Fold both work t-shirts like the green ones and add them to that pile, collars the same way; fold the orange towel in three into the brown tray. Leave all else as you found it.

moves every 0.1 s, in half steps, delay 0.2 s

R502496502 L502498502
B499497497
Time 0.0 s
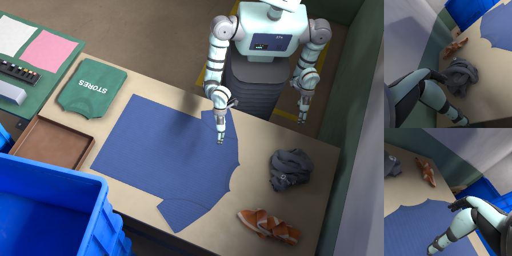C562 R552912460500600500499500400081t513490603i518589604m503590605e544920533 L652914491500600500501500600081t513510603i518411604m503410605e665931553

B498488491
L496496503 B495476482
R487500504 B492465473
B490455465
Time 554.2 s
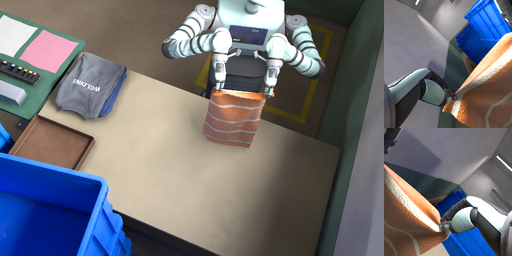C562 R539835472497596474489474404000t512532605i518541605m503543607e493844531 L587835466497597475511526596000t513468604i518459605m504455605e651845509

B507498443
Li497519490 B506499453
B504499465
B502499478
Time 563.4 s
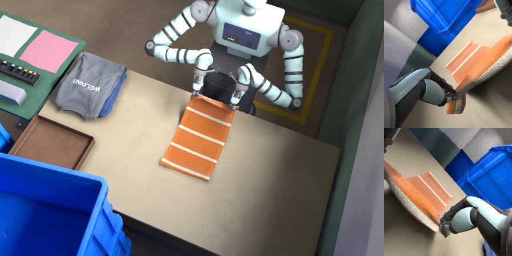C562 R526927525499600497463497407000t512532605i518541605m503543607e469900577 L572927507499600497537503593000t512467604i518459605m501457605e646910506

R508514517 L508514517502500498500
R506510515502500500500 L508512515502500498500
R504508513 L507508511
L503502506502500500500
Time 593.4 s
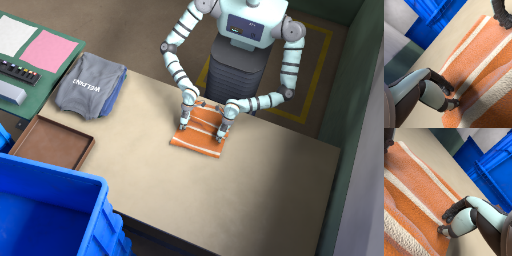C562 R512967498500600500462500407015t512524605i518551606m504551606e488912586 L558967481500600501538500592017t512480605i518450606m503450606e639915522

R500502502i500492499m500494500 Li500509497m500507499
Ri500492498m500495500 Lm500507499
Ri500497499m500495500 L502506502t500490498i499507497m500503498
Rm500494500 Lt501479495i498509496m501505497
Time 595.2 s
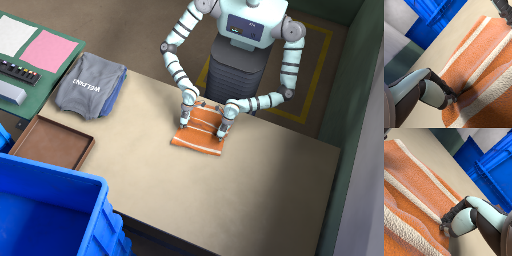C562 R511967498500600500462500407000t512529604i518539604m504539605e488912586 L558967481500600500538500592000t513471604i517467602m503461606e639915522

L502508500
R500502500t505527487m501495498
hold
hold
L504506500
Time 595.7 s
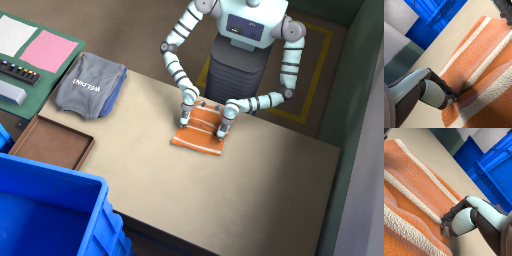C562 R512967498500600500462500407000t511532603i518540605m504533602e488912586 L558967481500600500538500592000t512471604i517467602m503461606e639915522

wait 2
R502492502 L504496500
R501482504498500502500 L504484500498498500500
R501466506496500501500 L504470500496498501500
R503452508496500501500 L504454502496500501500
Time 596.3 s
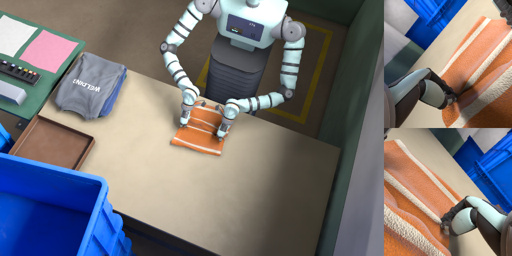C562 R512965498500600500462500407000t512533603i518540605m504533603e487912587 L558965481500600500537500593000t512471604i517466602m503461606e640915522

R503444508496500501500 L504444502496500501500
R503440508496500503500 L502440502494500501500
R503438504496498503500 L500440502494500501500e503484488
R502438502496500501500 L500440500496500501500e502482486
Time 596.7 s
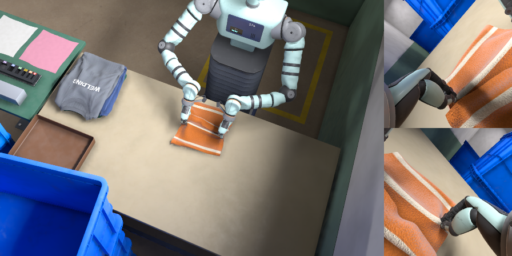C562 R512954500498600496462496407000t512533603i518540605m504533603e484910588 L559954481499600496537504593000t512470604i517466602m503461606e641913521

R500438502494500501500 L500438500496500503500e501484488
R500440502494500503500 L500440502494500503500e499486490
R502438500496500503500 L500438500494500501500
R502438500496500501500e489476489 L500438500494500501500
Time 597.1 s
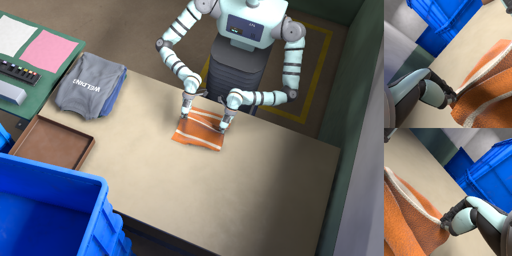C562 R512943500497600492463492408000t512533603i518540605m504533603e482907588 L559943481497600493537508592000t512470604i517466602m503461606e642910519

R500444500496500501500 L502444500
R500450498496500501500 L500452500496500501500
R500460498496500501500 L500460500496500501500
R500472500 L502472500
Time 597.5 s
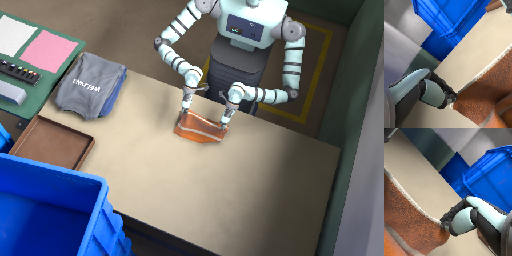C562 R512930499495599489463488408000t512533603i518540605m504533603e480903586 L558931480496599489537512592000t512470604i517466602m503461606e642907517

R500484500 L502484500
hold
hold
hold
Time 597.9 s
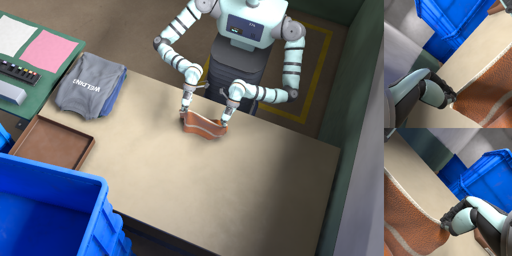C562 R511926499495599487463486408000t512533603i518540605m504533603e479901585 L558926480496599487537513592000t512470604i517466602m503461606e641906516

hold
hold
hold
hold
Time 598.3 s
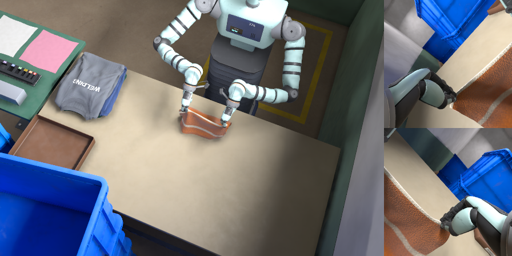C562 R511926499495599487463486408000t512533603i518540605m504533603e479901585 L558926480496599487537513592000t512470604i517466602m503461606e641906516

hold
hold
hold
hold
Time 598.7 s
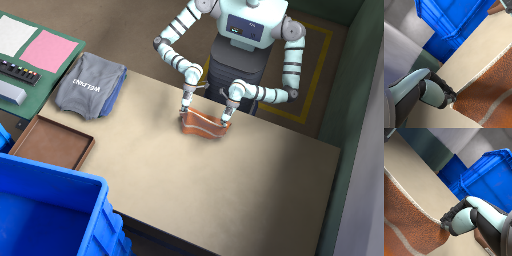C562 R511926499495599487463486408000t512533603i518540605m504533603e479901585 L558926480496599487537513592000t512470604i517466602m503461606e641906516

hold
hold
hold
hold
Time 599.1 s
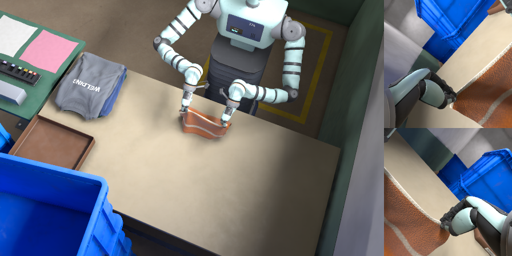C562 R511926499495599487463486408000t512533603i518540605m504533603e479901585 L558926480496599487537513592000t512470604i517466602m503461606e641906516

hold
hold
hold
hold
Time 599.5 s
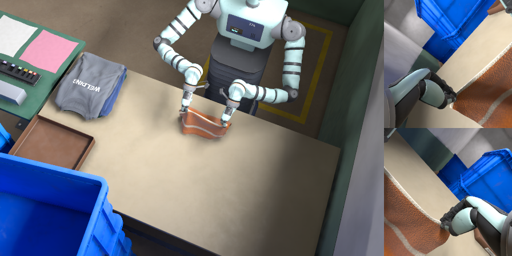C562 R511926499495599487463486408000t512533603i518540605m504533603e479901585 L558926480496599487537513592000t512470604i517466602m503461606e641906516

hold
hold
R502496502 L500494502
R502490502 L500490502498500502500
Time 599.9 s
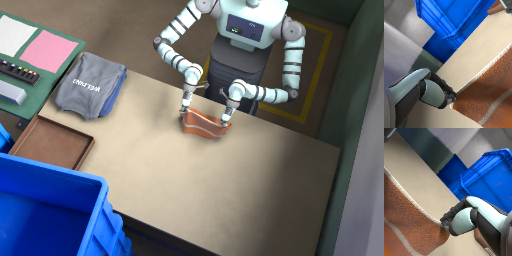C562 R511926499495599487463486408000t512533603i518540605m504533603e479901585 L558926480496599487537513592000t512470604i517466602m503461606e641906516

R502484502498500500500 L502484502
R502480502 L502480502
R502476502498500502500 L502476502
R502472502 L502472502498500500500
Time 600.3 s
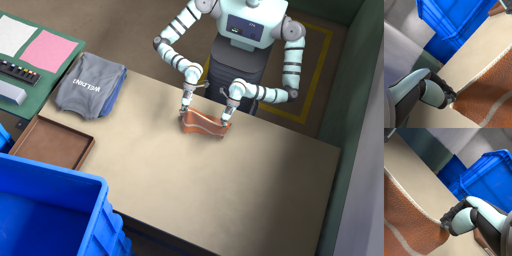C562 R511924499495599487463486408000t512533603i518540605m504533603e479901585 L558924480495599486537514592000t512470604i517466602m503461606e641906516

R502468502 L501468504
R502464502498500500500 L501464504498500502500
R502462502498500502500 L502462502e495482489
R501458504498500502500 L502458502498500500500
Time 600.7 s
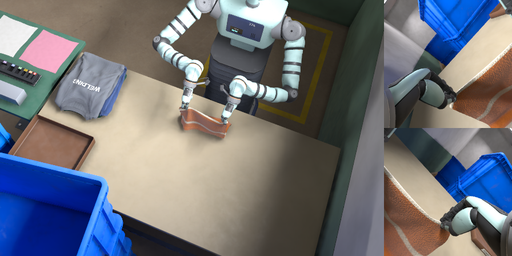C562 R511918499494599486463485408000t512533603i518540605m504533603e479899584 L558918480495599486537515592000t512470604i517466602m503461606e640904515

R501454504 L501454504498500502500
R502452502498500502500 L501450504498500502500
R502448502496500501500 L502448502498500502500
R502448502 L502448502498500502500
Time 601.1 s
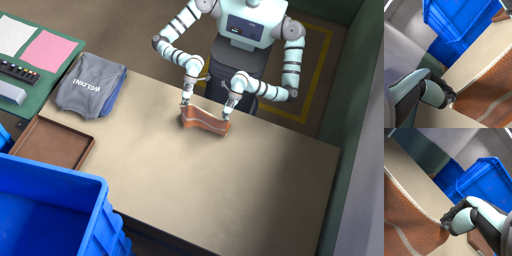C562 R511909499494599484463483409000t512533603i518540605m504533603e478895582 L558909480493598484537517591000t512470604i517466602m503461606e638901513

R502448502498500502500 L501448504496500501500
R502448502498500502500 L501448504
R502448502498500502500 L502446502498500500500
R502448502496500501500 L502446502496500501500
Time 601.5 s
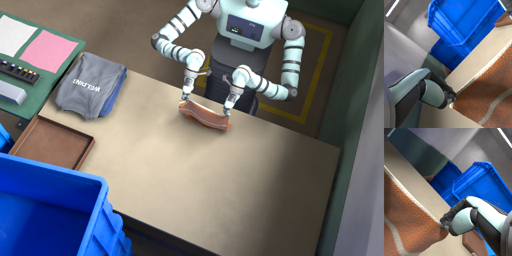C562 R512897499492598482464480409000t512533603i518540605m504533603e477889579 L558897480492598482537520591000t512470604i517466602m503461606e635895510

R502446502 L500446502
R502442500498500502500 L500442500498500502500
R500438498496502501500 L500440496496500501500
R497438494 L499438494
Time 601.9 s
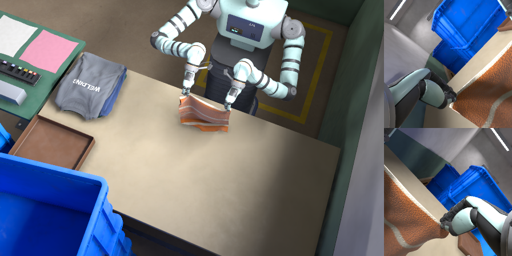C562 R512885499491598480464478409000t512533603i518540605m504534603e477882576 L558885480491598480536522590000t512470604i517466602m503461606e632889508

R497440492498500502500 L497440492496500501500
R497448490496498501500 L495448489496500501500
R496458487496500501500 L496458487496500501500
R494472485496500501500 L496472487496500501500
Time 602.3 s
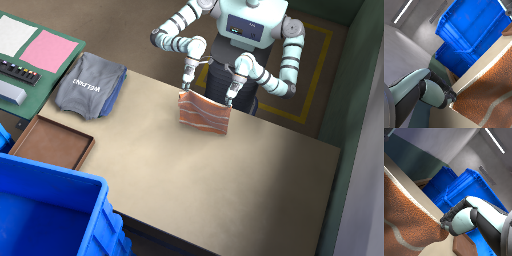C562 R511874497491597478464476410000t512533603i518540605m504534603e477876573 L557874478491597477536525590000t512470604i517466602m503461606e630883506

R494484483496500501500 L496484483496500501500
R493488479496500501500 L493488479496500501500
R491490475496500501500 L491490475496500501500
R490492471496500501500 L490492471496500501500
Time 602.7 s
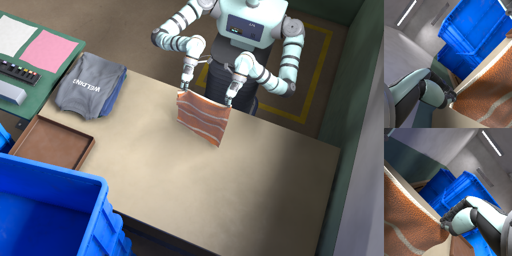C562 R509869492490596475464473411000t512534603i518540605m504534603e478873571 L556869473490596475536527589000t512470604i517466602m503461606e628879505

R488492466496500501500 L486492466496500503500
R485492462496500501500 L485492462
R485494460496500501500 L485494460496500501500
R483494458496500501500 L483494458496500501500
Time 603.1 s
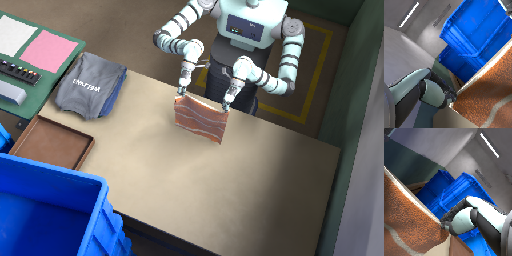C562 R505868483489596472464470411000t512534603i518540605m504534603e481872568 L552868465489595472536530589000t512470604i517466602m503461606e626876505

R483494456496500501500 L483494458496500501500
R483494458496500501500 L483496458496500501500
R485494462496500501500 L485494460
R486496464496500501500 L486494464498500502500
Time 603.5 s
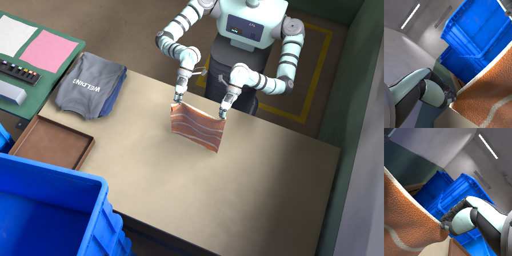C562 R502868474488595471464469412000t512534603i518540605m504534603e484871565 L548868456488595470535532588000t512470604i517466602m503461606e624873505

R488496466 L488496466496500503500
R490496471498500502500 L490498471
R491496475 L491496475
R492496481496500501500 L492494481
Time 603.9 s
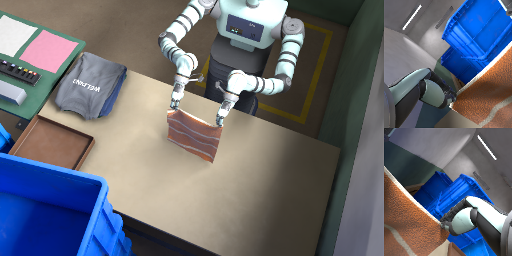C562 R498868466488594469465467413000t512534603i518540605m504534603e488868562 L545867447487594469535534587000t512470604i517466602m503461606e620869506

R494496485 L496496485
L497496494
hold
hold
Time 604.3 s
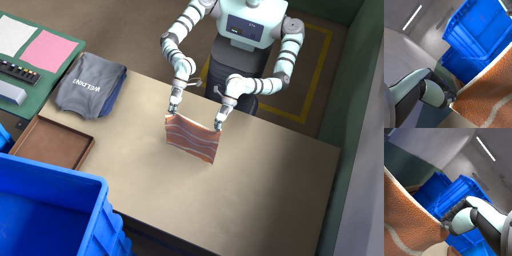C562 R496867461487594468465465413000t512534603i518540605m504534603e490866560 L543867442487594468535534587000t512470604i517466602m503461606e618866506

hold
R502496502
hold
hold
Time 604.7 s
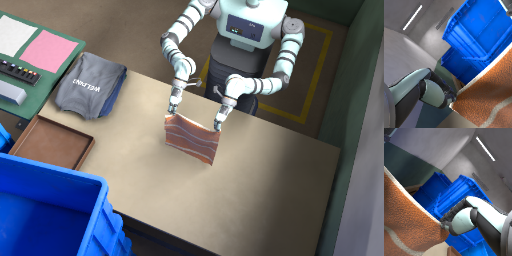C562 R496867461487594468465465413000t512534603i518540605m504534603e490866560 L543867442487594468535534587000t512470604i517466602m503461606e617866506

hold
hold
B503500500
B513498501
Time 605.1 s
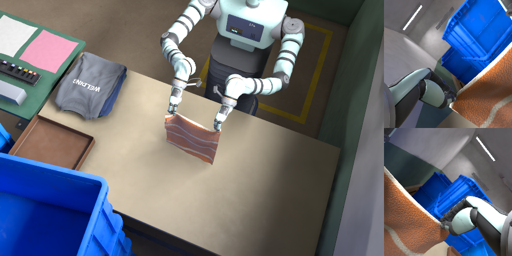C562 R496867461487594468465465413000t512534603i518540605m504534603e490866560 L543867442487594468535534587000t512470604i517466602m503461606e617866506

B525496501
B533495501
B532495501
B523496501
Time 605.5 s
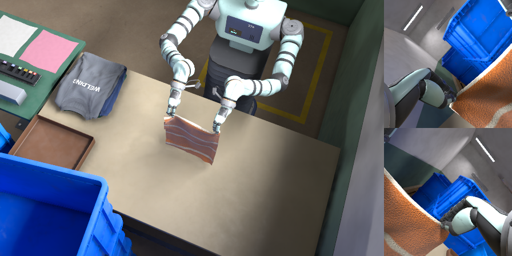C562 R494866456487593467465464413000t512534603i518540605m504534603e488866555 L540866437487594468535535587000t512470604i517466602m503461606e614866502

hold
hold
hold
hold
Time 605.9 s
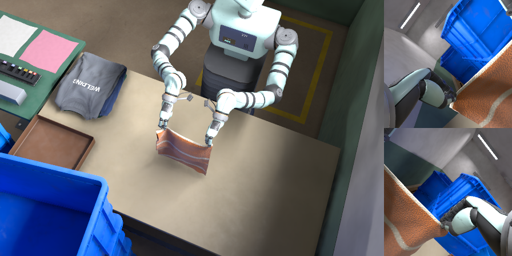C562 R487869445487594468465466413000t512534603i518540605m504534603e482866546 L534869426488594469535534588000t512470604i517466602m503461606e610866493

hold
hold
hold
hold
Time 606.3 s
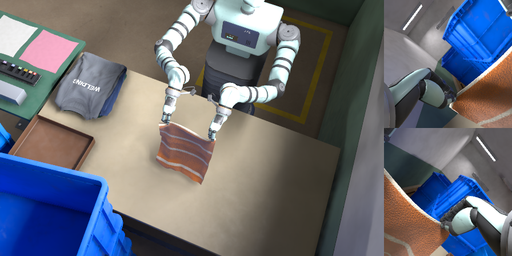C562 R489867448487594467465465413000t512534603i518540605m504534603e483866546 L536867429487594468534535587000t512470604i517466602m503461606e610866494

hold
hold
hold
hold
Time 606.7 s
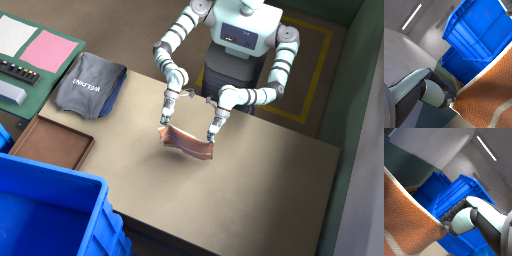C562 R489867447487594468465465413000t512534603i518540605m504534603e483866546 L535867429487594468535535587000t512470604i517466602m503461606e610866493

hold
hold
hold
hold
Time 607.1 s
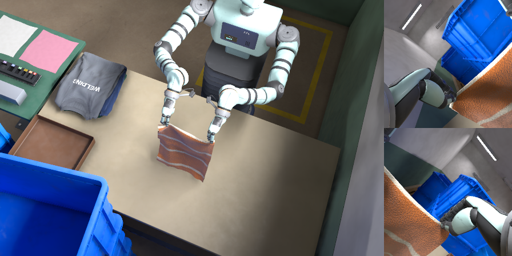C562 R489868447487594468465465413000t512534603i518540605m504534603e483866546 L535867428487594468535534587000t512470604i517466602m503461606e610866493

hold
hold
hold
hold
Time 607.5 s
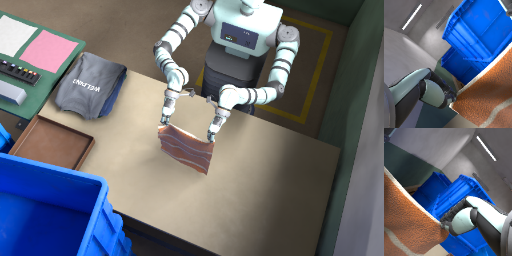C562 R489867447487594468465465413000t512534603i518540605m504534603e483866546 L536867429487594468535535587000t512470604i517466602m503461606e610866493

hold
hold
hold
hold
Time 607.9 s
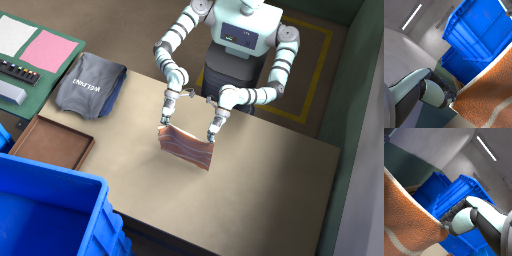C562 R489867447487594468465465413000t512534603i518540605m504534603e483866546 L535867429487594468535534587000t512470604i517466602m503461606e610866493

hold
hold
hold
hold
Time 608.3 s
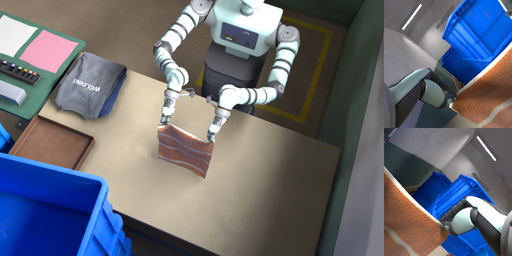C562 R489867447487594468465465413000t512534603i518540605m504534603e483866546 L535867429487594468535534587000t512470604i517466602m503461606e610866493

hold
hold
hold
hold
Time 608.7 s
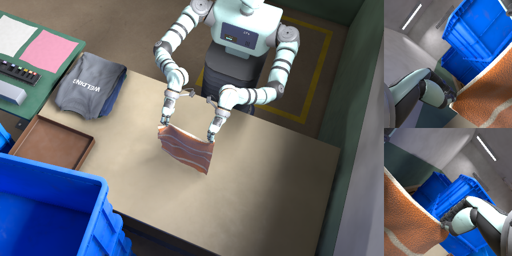C562 R489867447487594468465465413000t512534603i518540605m504534603e483866546 L535867429487594468535534587000t512470604i517466602m503461606e610866493

hold
hold
hold
hold
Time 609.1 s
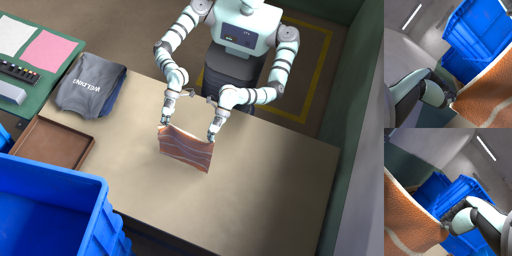C562 R489867447487594468465465413000t512534603i518540605m504534603e483866546 L535867429487594468535534587000t512470604i517466602m503461606e610866493

hold
hold
hold
hold
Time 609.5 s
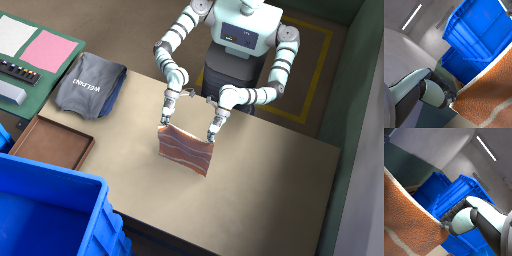C562 R489867447487594468465465413000t512534603i518540605m504534603e483866546 L535867429487594468535534587000t512470604i517466602m503461606e610866493

hold
hold
hold
hold
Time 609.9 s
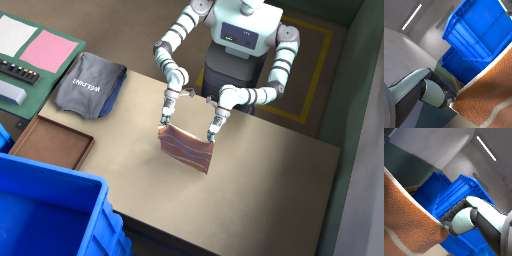C562 R489867447487594468465465413000t512534603i518540605m504534603e483866546 L535867429487594468535534587000t512470604i517466602m503461606e610866493

hold
hold
hold
hold
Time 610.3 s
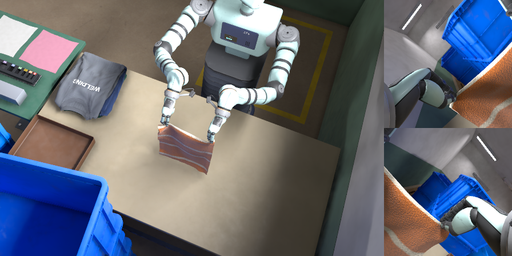C562 R489867447487594468465465413000t512534603i518540605m504534603e483866546 L535867429487594468535534587000t512470604i517466602m503461606e610866493

hold
hold
hold
hold
